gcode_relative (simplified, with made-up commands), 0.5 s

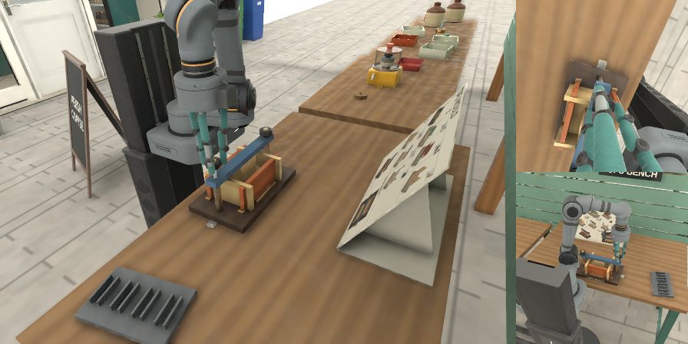R 329 -222 164, 1 0 -100, -51 -86 0, 34. Base. Camera 745 -683 546, -45 69 -56, 85 52 -4

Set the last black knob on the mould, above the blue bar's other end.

G91 G1 X0.0 Y0.0 Z-10.6 A-0.2 B-0.2 C0.0 S23.4
